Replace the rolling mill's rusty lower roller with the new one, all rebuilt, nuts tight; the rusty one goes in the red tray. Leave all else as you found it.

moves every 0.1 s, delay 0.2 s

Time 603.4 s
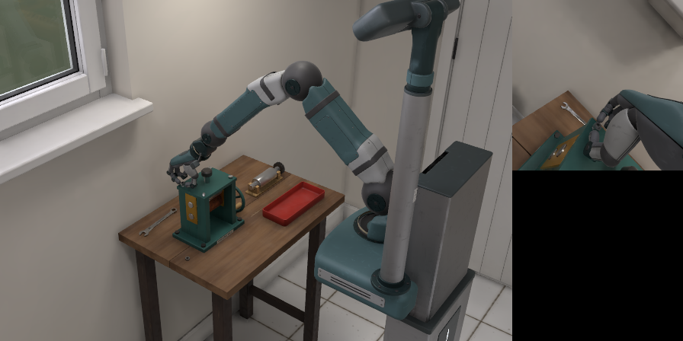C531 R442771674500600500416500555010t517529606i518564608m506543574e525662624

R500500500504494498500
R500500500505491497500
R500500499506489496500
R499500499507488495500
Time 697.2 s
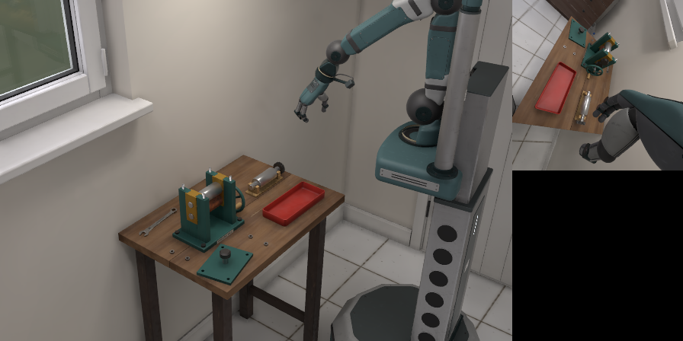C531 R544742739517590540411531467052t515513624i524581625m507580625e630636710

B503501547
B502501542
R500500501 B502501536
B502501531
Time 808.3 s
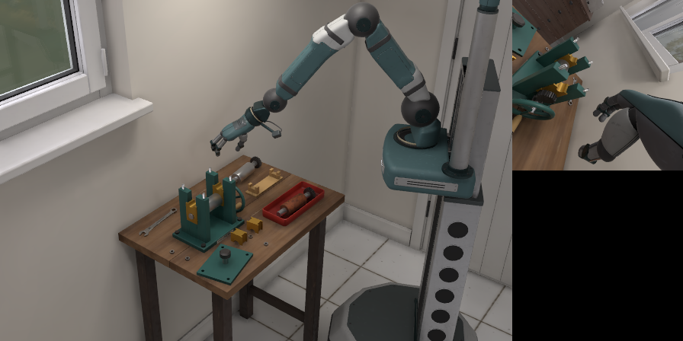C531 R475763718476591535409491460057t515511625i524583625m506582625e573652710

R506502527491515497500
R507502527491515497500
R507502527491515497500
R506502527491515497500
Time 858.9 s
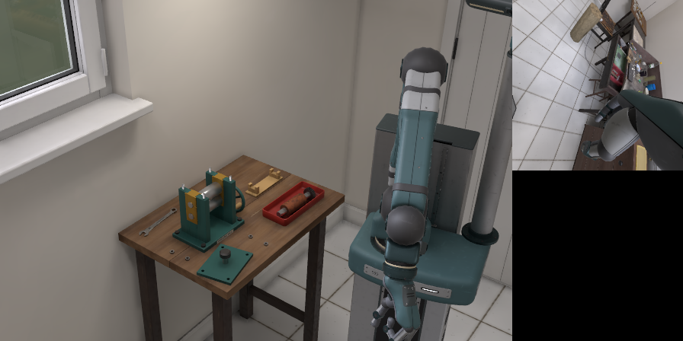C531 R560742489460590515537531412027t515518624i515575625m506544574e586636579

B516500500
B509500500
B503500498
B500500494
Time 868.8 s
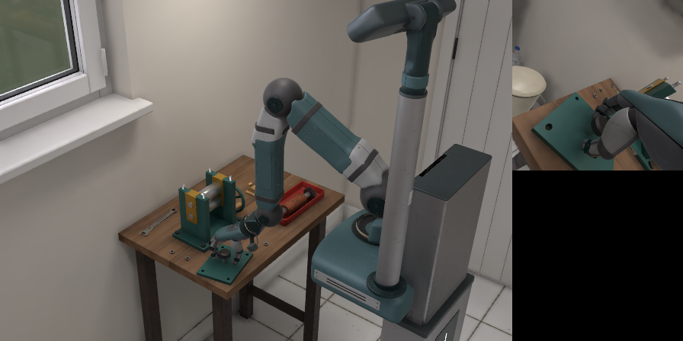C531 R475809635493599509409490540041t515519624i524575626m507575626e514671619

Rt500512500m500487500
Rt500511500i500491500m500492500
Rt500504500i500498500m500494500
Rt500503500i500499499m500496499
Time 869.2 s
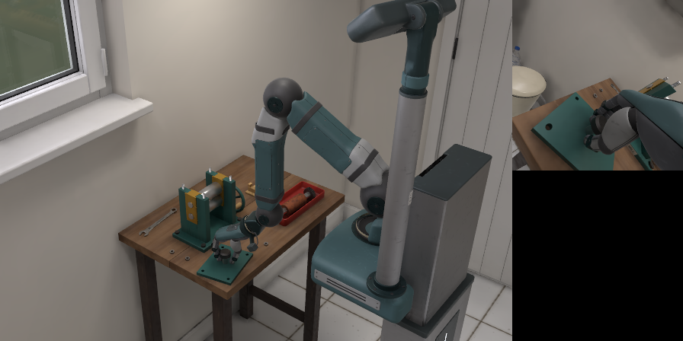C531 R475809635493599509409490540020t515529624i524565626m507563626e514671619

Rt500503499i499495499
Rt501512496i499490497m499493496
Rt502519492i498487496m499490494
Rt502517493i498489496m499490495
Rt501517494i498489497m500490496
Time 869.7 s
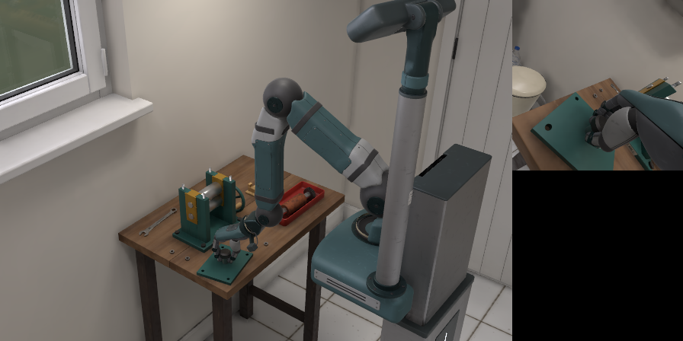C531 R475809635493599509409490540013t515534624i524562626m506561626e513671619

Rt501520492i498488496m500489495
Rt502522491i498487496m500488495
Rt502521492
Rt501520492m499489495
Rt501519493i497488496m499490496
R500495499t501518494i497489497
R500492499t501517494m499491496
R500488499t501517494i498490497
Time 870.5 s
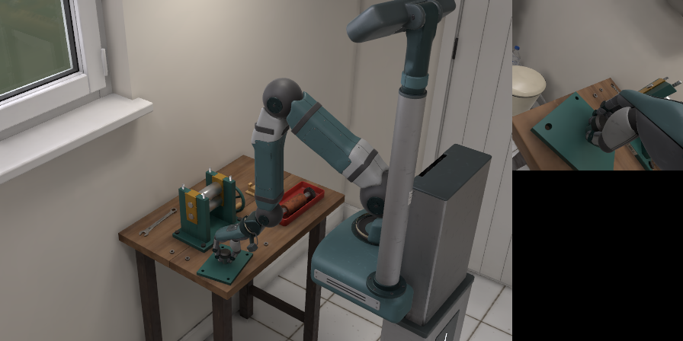C531 R475809635493599509409490540010t516535623i524561625m506559625e513672619

R500482499t501516495i498491497m500493497
R500471500t500514495m500494497
R500458500t500513496i499492498
R500452500i499493498m500495498
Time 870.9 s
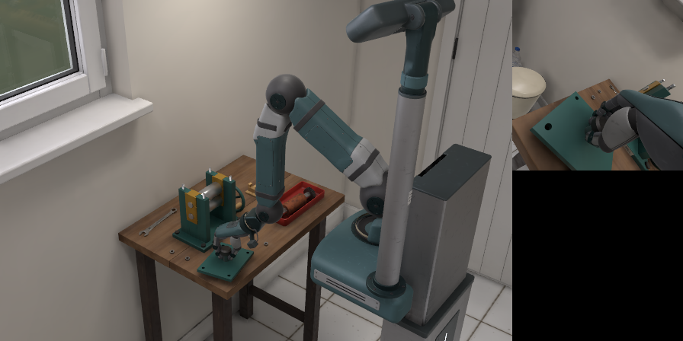C531 R476805635493599508409490540011t516534624i524561625m506559625e515669618

R500452499t500513496
R500453500t500512496
R500453500m500495498
R501453500t500511497
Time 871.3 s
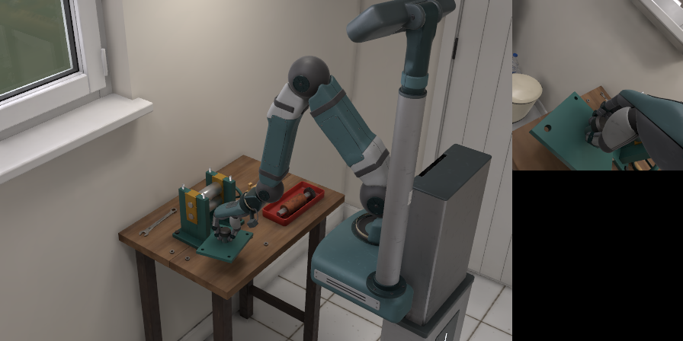C531 R475787635493599508409490540012t515533624i524561626m506559625e528654611

R501453500m500496498
R499453501i498494498
R498455505500501500500t500511497
R495461515500503500500
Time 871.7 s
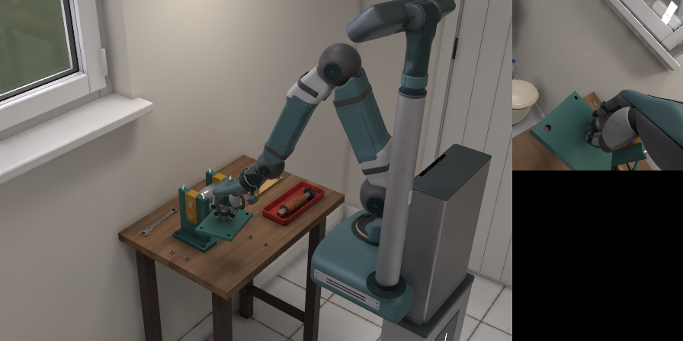C531 R475768635493599509409490540012t515533624i524561626m506559626e545643603

R492470526500505500500t500510497i499494498
R488481535500506500500
R487491538500506501500
R488496539501506501500
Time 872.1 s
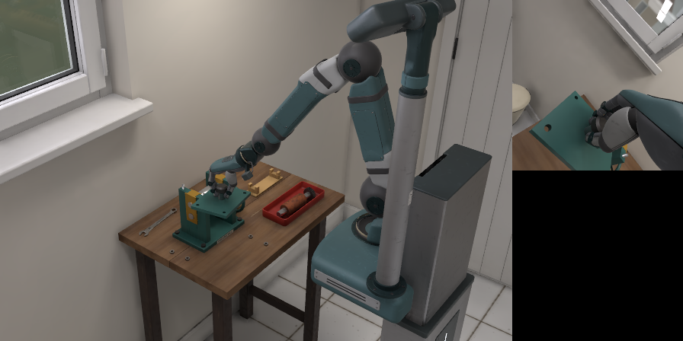C531 R472754643493599509411490545012t515533624i524561625m506559626e555639599

R488496539501506500500t501511496
R488496539500505500500
R489496539500505501500
R489496539501505501500t501513496i498493498m500495498
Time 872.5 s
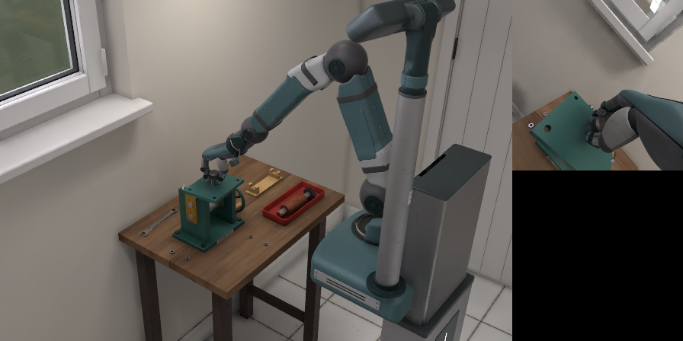C531 R466754660495599509415491553012t515533624i524561625m506559626e549642606

R489497536501504501500t501515495i498492497m500494497
R492502526500503501500
R496507516500502501500t501515495i499491497
R500504507t501516495
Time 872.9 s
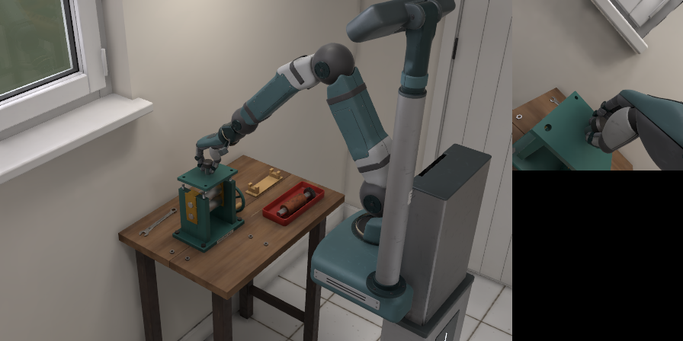C531 R461755675495599509419490558012t515533624i524561625m506559625e542647614

R501498501m500493496
Rm500493497
hold
R501495499500500500500
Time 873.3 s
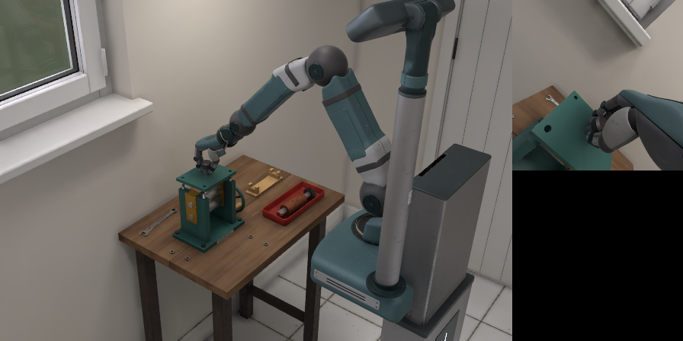C531 R460758678495599510420490559011t515534624i525560625m507559625e539650617

hold
Rt501514496m499494497
hold
hold
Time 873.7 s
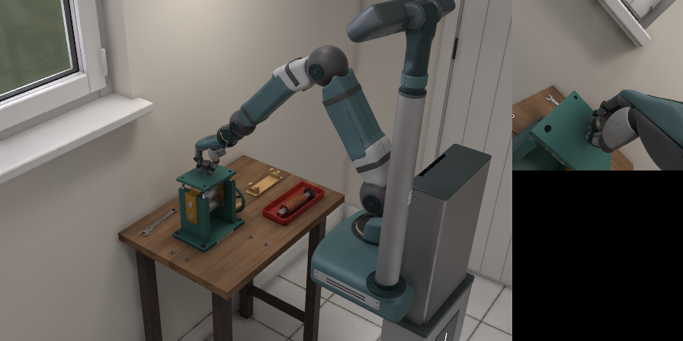C531 R460758678495599509420490559011t515534624i525560625m507559626e539650617

Rt501513496i498492498
Ri498493498
hold
R501494499t501512496m500495497
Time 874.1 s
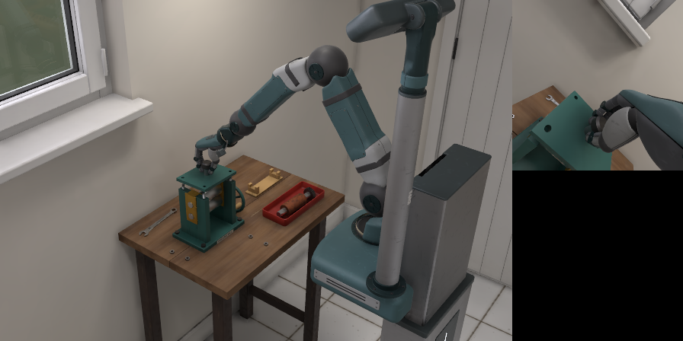C531 R460758678495599509420490559012t515533624i525561625m506559625e539650617

Rm500495498
Rt501511497
hold
R500496500
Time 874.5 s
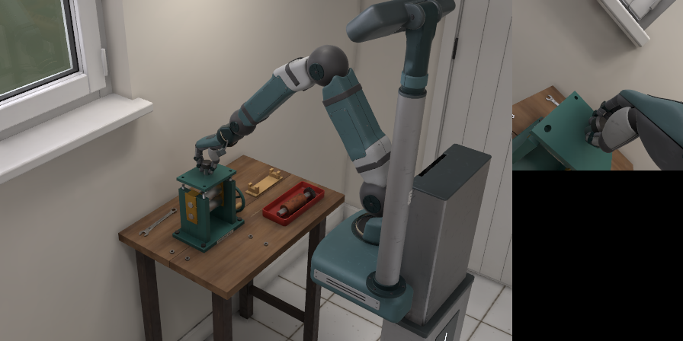C531 R460758678495599510420490559012t515533624i524561625m506559625e540650617

R501497501500501501500
R501497501499502502500
R502498501499502501500i498493498m500496498
R501498501t501511497
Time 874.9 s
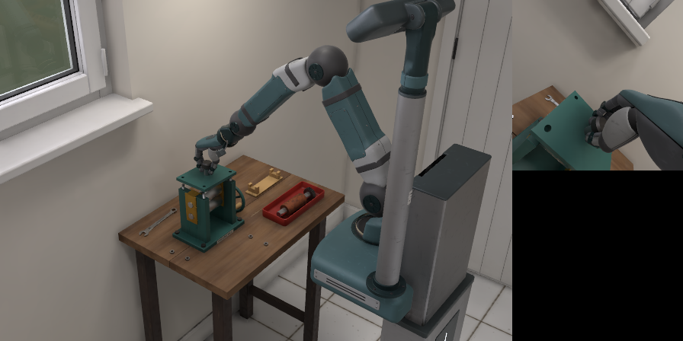C531 R460758679494599509421490560012t515533624i524561625m506559626e539650617

R501498500500501501500i499494498
R501498499
R501499499
R501499499
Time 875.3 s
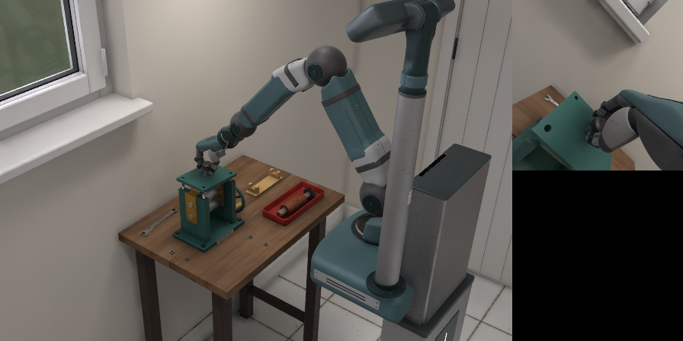C531 R460760679493599509422489562012t515533624i524561626m506559626e539650618

R501500499
R501500499
R500500499
R500499499
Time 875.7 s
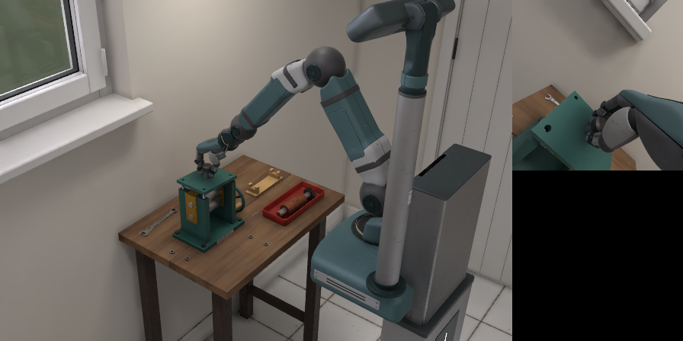C531 R461762679493599508422489562012t515533624i524561625m506559626e538651618

hold
R501495499
hold
hold
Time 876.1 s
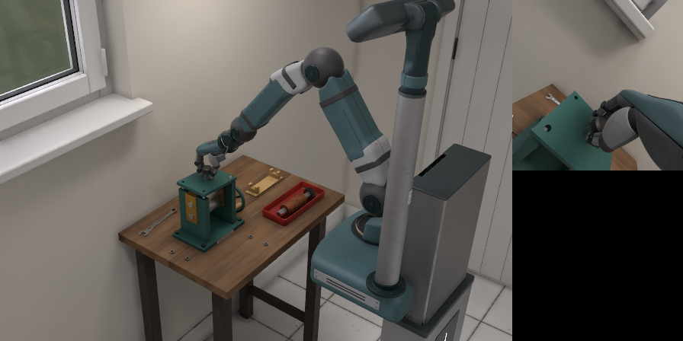C531 R460763679493599508422489562012t515533624i524561625m506559626e537652619

R501496499501499499500
R500497499501498499500
R500498498502498499500
R500498498502497499500
R500498498502498499500
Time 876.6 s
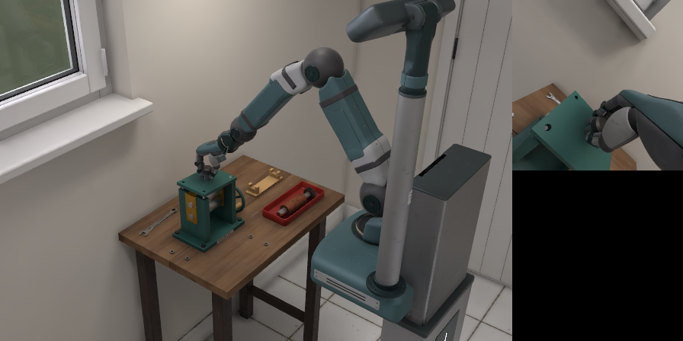C531 R460763679494599509421490561012t515533624i524561625m506559626e537652619

R500498499502498499500
R500498499502498499500
R500498498502498499500
R500498498501498499500
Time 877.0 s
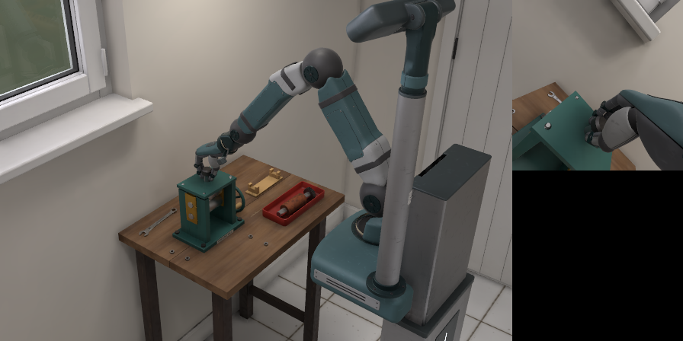C531 R460764679495599512419489557012t516533624i524561625m506559626e537652619

R500498498502498499500
R500499498502497499500
R500499498t498511496i498492497m500497498
R500499498501499500500
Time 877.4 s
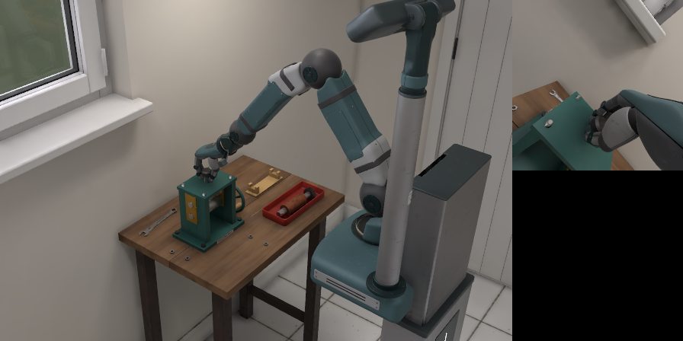C531 R460765679496599514417489554012t517533624i524562626m506559625e536653620

hold
Rt499515495i498490497m500494498
Rt499518494i498488497m500492497
Rt499519493
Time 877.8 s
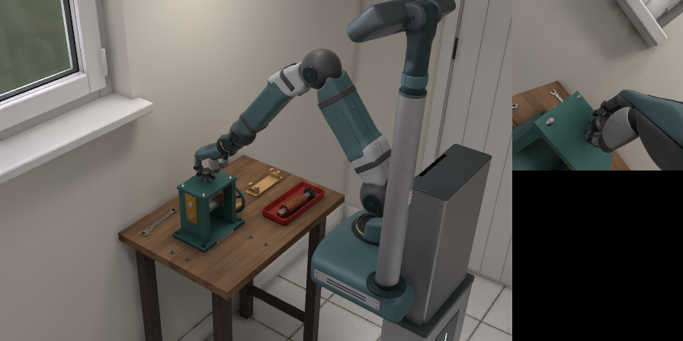C531 R460765679497599515416489553011t516534624i524561625m506559625e536653620

Ri498488496
R501496499t499517494m500493497
hold
R500496499
hold
R501495499
hold
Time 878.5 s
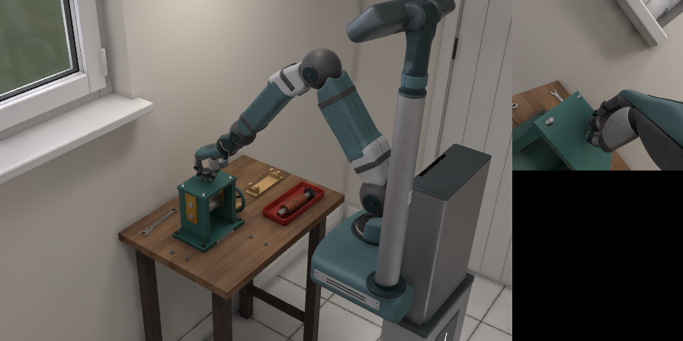C531 R460765679497599515416489553011t516534624i524561625m507559625e536653620

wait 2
Ri498489496m500494497
R500499500t499508498i499495499m500497499
Rt500499500i500501500m500501500
R500499499t500498500i500503500m500503500
Rt500496500i500504500m500504500
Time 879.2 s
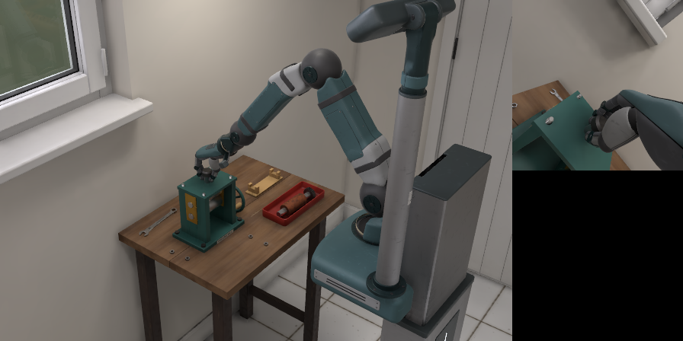C531 R461765679497599516416489553012t517534624i524562626m507559625e536653620

Rt499488500i500511500m500513500
Rt499482500i500515500m500518500
Rt499487501i499511500m500513500
Rt499494500
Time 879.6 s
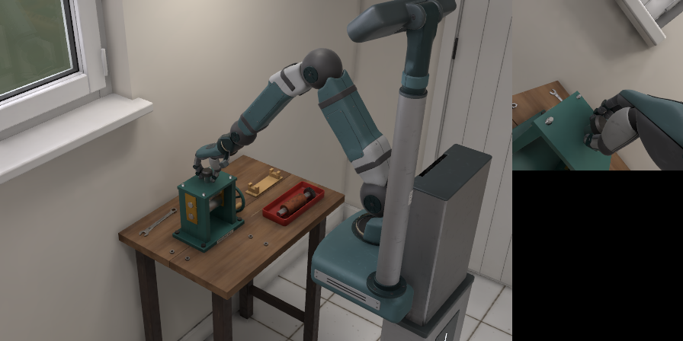C531 R461765679497599516416489553028t516526624i525570626m507568625e536653620

Ri499500500
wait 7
R500501501
hold
hold
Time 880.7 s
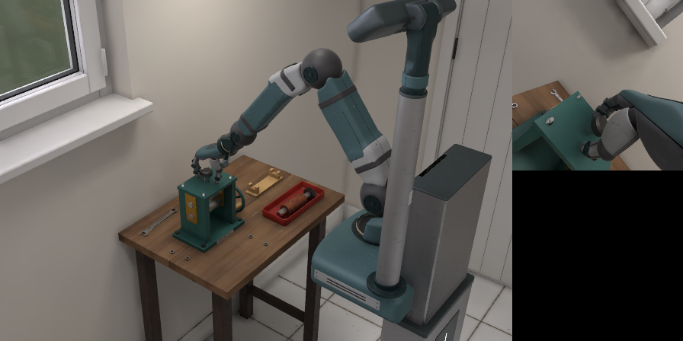C531 R461765679497599515416489553046t515517624i523577626m507577625e536653620

R500499500
hold
R500494500
R499486500
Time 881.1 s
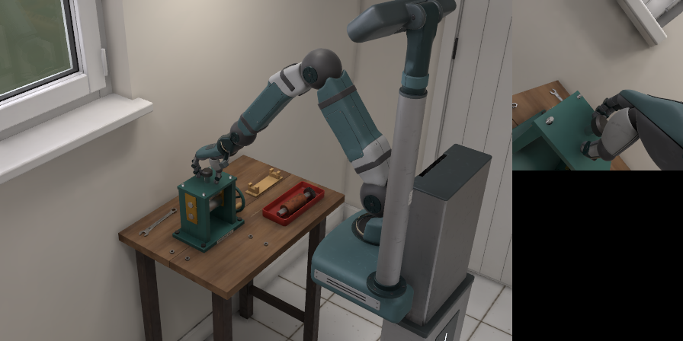C531 R461765679497599516416489553046t515517624i523577626m507577625e536653620

R497478494499499499500
R495472486498499499500
R491478475497498500500
R486491464495496499500
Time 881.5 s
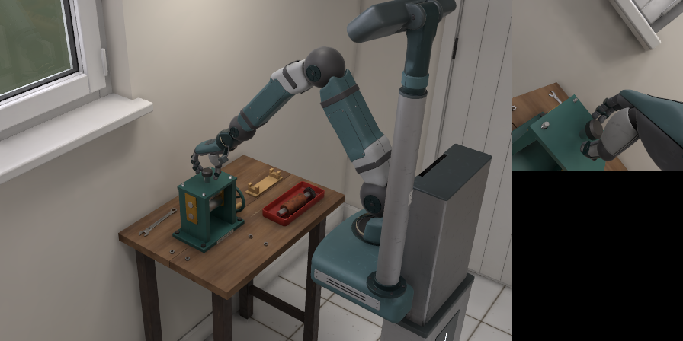C531 R460760678497599515415490552046t515517624i523577626m507577625e538651617

R483500458494496499500
R482503456495495499500
R482502456495495499500
R483502458495496498500
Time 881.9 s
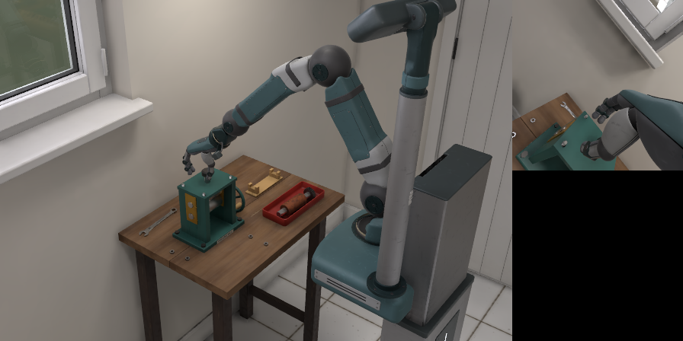C531 R455755664498600509413494549046t515517624i523577626m507577625e540647611

R485502465496496498500
R489502473497497499500
R493501483
R497500492
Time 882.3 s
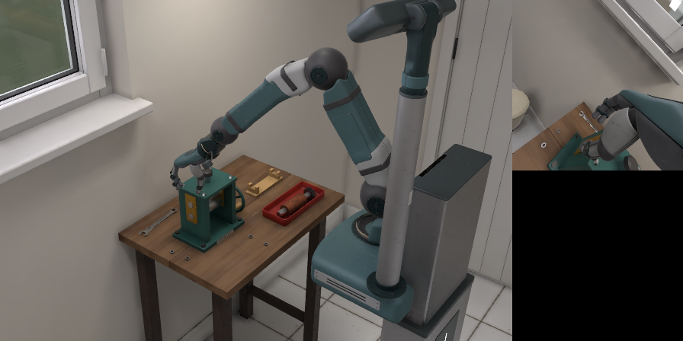C531 R448756647500600502410499543046t515517624i523577626m507577625e537647606

hold
hold
R500500500500500500500
Rt500498500i500502500m499499499
Rt500492501i499510501m498487493
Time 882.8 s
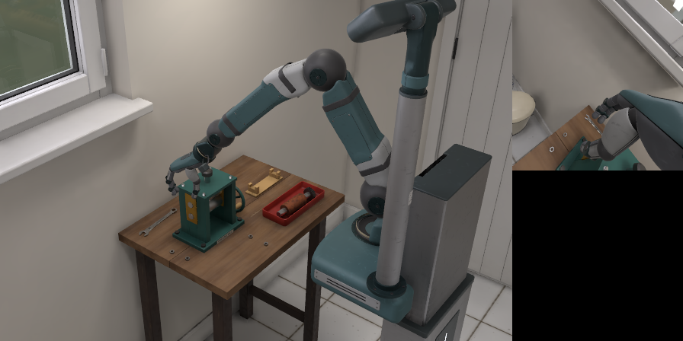C531 R447756642500600500409500542046t515517624i523577626m507577625e537647605

Rt500482501i496519500m498471476
Rt500476499i494521499m500471462
Rt500480498i494518497m502481460
Rt500487498i495511498m501493477
Rm500497491
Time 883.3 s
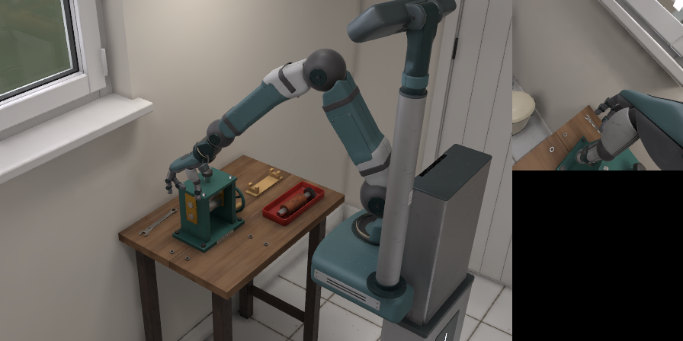C531 R447756642500600500409500542057t515501625i520595626m505550602e536647605

Rm500499494
Rm500500495
hold
hold
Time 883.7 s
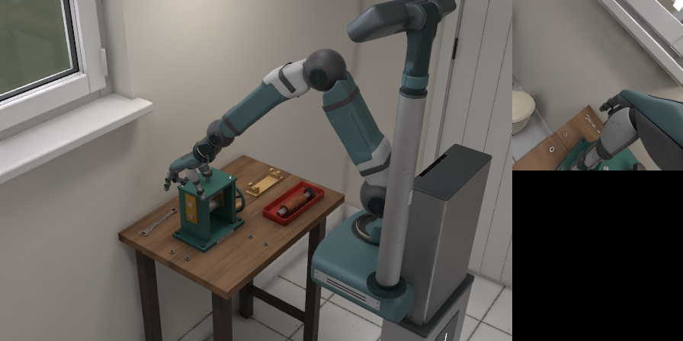C531 R447756642500600500409500542071t515488623i515606624m506543578e536647605

R500512500t500515501i500484501
R500525500t500516501i500482498
R500539500t500514499i500485495
R500547500t500509493i501486483
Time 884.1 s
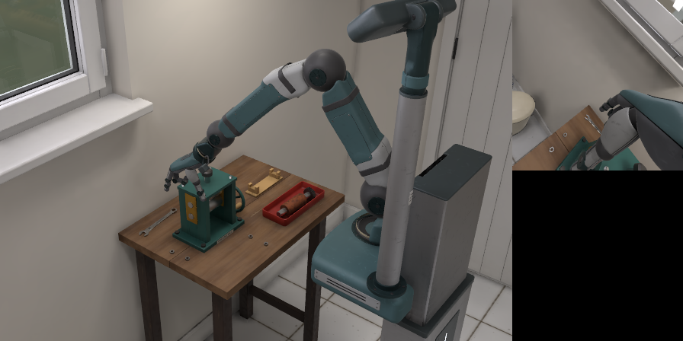C531 R447758642500600500409500542067t515491624i515602624m506543574e535648606

R500552500t501511486i501489485
R500553500t501510485i501490490
R500553500t501511488i501490497
R500553500t501512494i501495500
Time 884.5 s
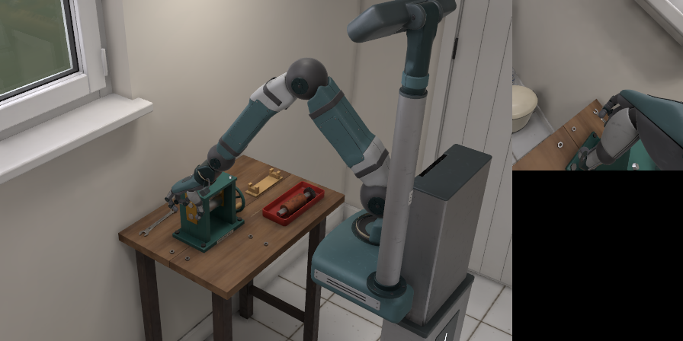C531 R447777642500600500409500542036t516509618i516578610m506543574e525656610

R500552500i501495500
R501549500t500503499i500496500
R501538500i500496500
R500526500t500499500
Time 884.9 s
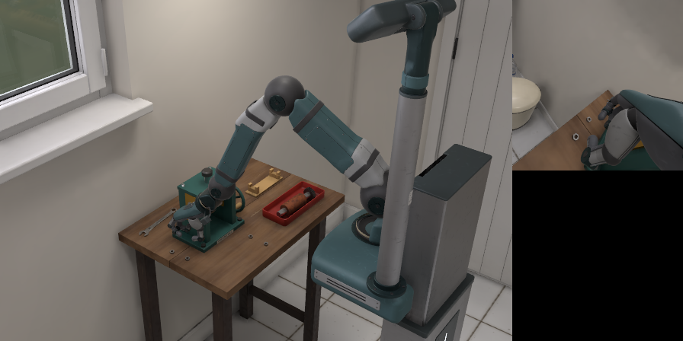C531 R446800642500600500409500542019t517523607i517570608m506543574e513670616

R500514500t500503500
hold
Rt500502500i500497499
Rt500502500i500499500
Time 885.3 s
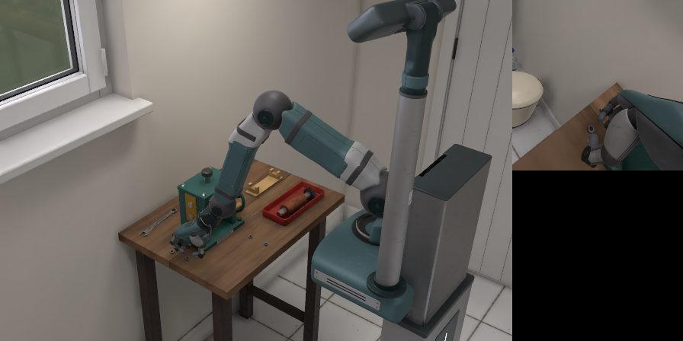C531 R446813642500600500409500542016t517524606i517567608m506543574e507680618

Rt500502499i500497499m500500499
Rt501501500i500501500m500501500
hold
Rm500500501
R500501500
R500505500501498499500
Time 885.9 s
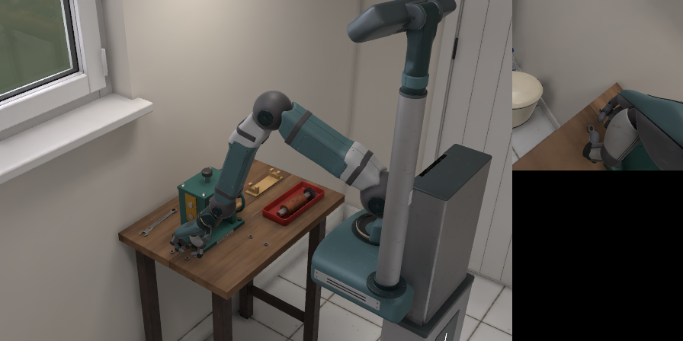C531 R447813642500600500409500542013t518527606i517566608m506544574e507680619

R499509501502497499500
R498511501502496499500
R499510501503496499500
R499506500
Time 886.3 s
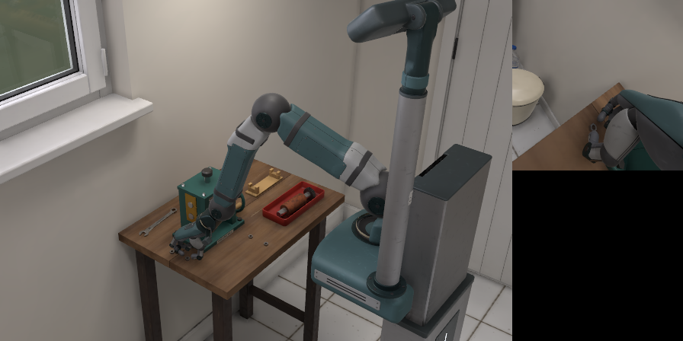C531 R446815642501600502408500539012t518527606i517566608m506543574e506682619

hold
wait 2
Rt500505500i500496501
hold
Ri501495500
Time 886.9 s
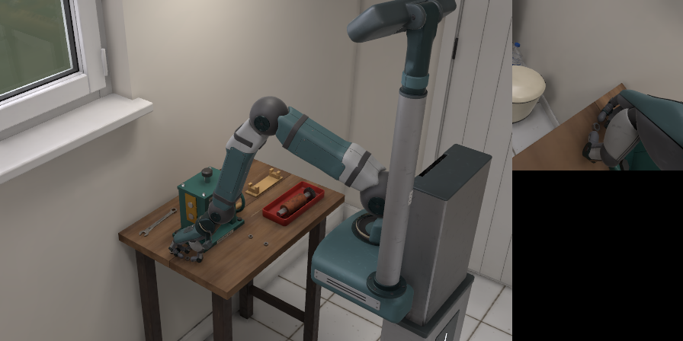C531 R446817643501600504407500536012t518527606i518566607m506543574e505684619

R501501500i501495500
Rt500501500i501495500
Rt500498500i500495500
Rt500496500i500495500
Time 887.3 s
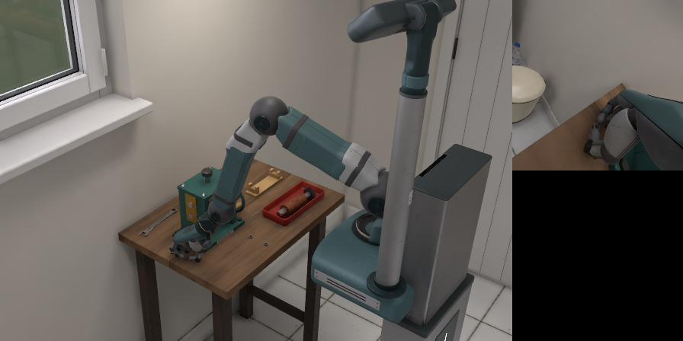C531 R446817643501600504407500536005t518532606i518561607m506543574e505684619

Rt500499500i499500500
Rt500503499i500499499m500500499
Rt500506498i500498498m500500497
hold
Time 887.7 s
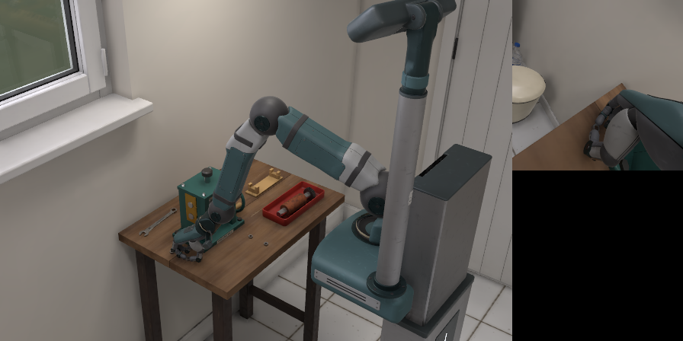C531 R446817643501600504407500536005t518530606i519557608m506543574e505684619

Rt500504499i500496499m500500497
Rm500500497
Ri501496499m500500497
Rm500500497
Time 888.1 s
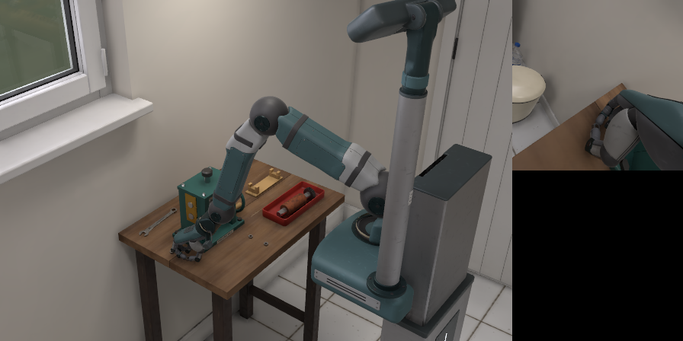C531 R446818643501600504407500536002t518533606i518557607m506543571e505684619

R500498500
R500492500m500500497
R500483500
R500474501i500496497m500500497
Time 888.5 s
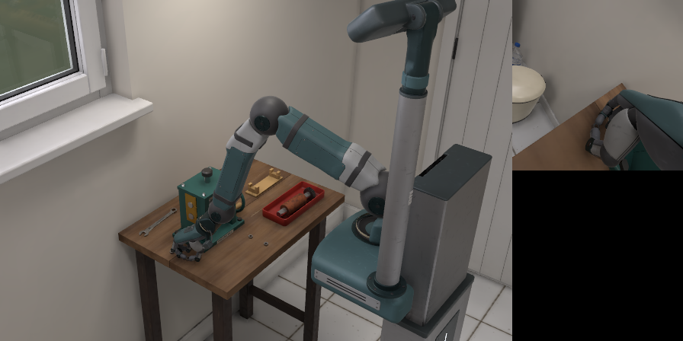C531 R446817643502600504407500536002t518534606i519557608m506543568e505684619

R500465501499501500500
R500457500499502500500
R500452500499502500500m500501498
R500450500499502500500
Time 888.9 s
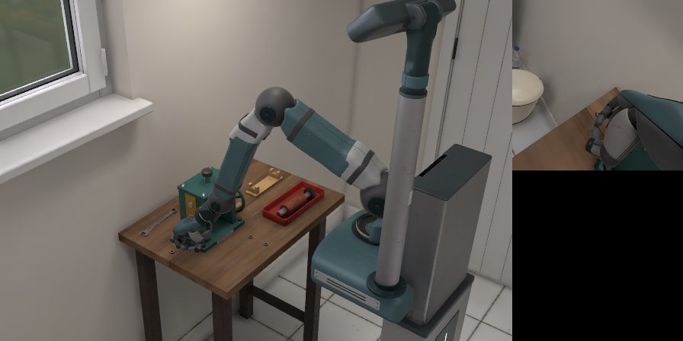C531 R446806643501600504407500537002t518534606i518557608m506543564e510675617

R500451500499502500500
R500450500499502500500
R501451502499502500500
R503452505499503500500
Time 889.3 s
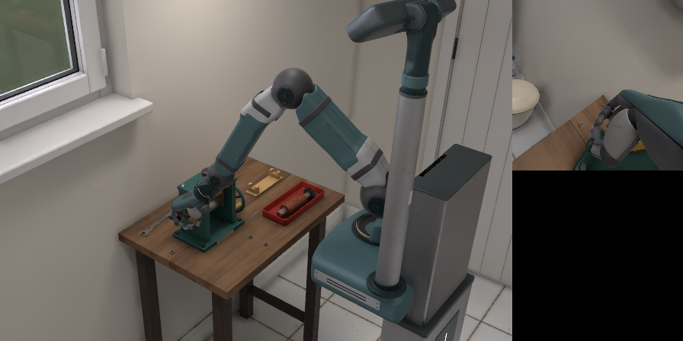C531 R446785643501600502408500539002t518534606i518557608m506544563e520661613

R509460514499505500500
R518472526499507500500
R524487534500508500500
R525502535501507499500
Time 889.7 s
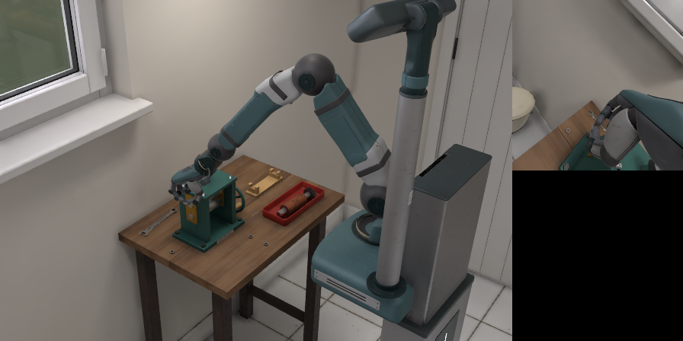C531 R448765645500600500410500544002t518534606i518557608m506544563e532651609

R521512529502504498500
R513517518503500498500
R506515509503498498500
hold
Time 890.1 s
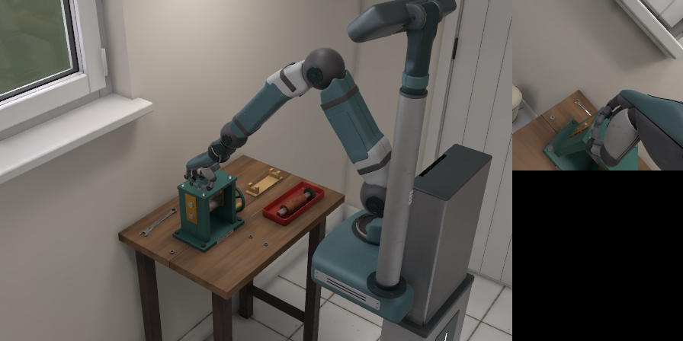C531 R457764659501600501415500552002t518534606i518557608m506544563e536650612

hold
hold
hold
hold
